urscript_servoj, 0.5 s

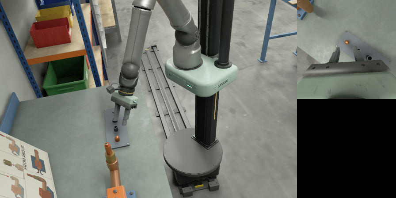R joints -13 28 -2 126 -34 -2 34, 541 98 951, 47 10 -88, 20 -98 -1, 42. Torso joints 583. Base. Camera 909 881 1731, -44 -65 -62, -78 62 -10
servoj([-0.2198, 0.4817, -0.0348, 2.1974, -0.5882, -0.0428, 0.5898])
rq_move(158)
set_torso([0.583])
set_base([0.000, 0.000, 0.0000])

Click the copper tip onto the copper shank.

servoj([-0.2891, 0.5601, -0.1150, 2.1693, -0.5577, -0.1097, 0.5852])
